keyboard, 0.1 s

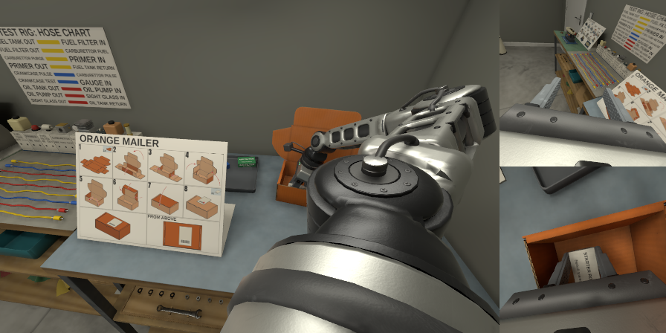R 149 485 546, -33 94 10, 30 0 96, 43. L -423 158 102, -74 34 58, 61 -1 79, 80. Base. Head -62 36. Camera 1370, 0 58 81, 100 0 0

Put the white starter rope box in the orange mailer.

R> z12
